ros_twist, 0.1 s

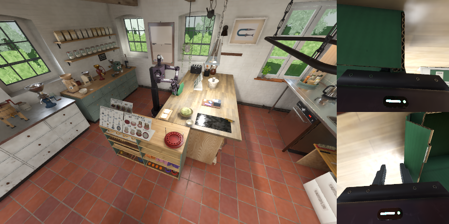R 455 -290 74, 25 5 -97, 23 97 11, 33. L 519 -29 25, 67 -16 -73, 23 97 0, 9. Base. Camera 861 -2190 1226, -22 74 -64, 96 27 -2

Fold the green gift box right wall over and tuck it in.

right_twist: {linear: {x: -0.002, y: -0.058, z: 0.052}, angular: {x: -0.38, y: -0.25, z: -0.08}}
right_gripper: {position: 0.058}
left_twist: {linear: {x: 0.000, y: 0.000, z: 0.000}, angular: {x: 0.00, y: 0.00, z: 0.00}}
left_gripper: {position: 0.000}
cmd_vel: {linear: {x: 0.000, y: 0.000}, angular: {z: 0.00}}
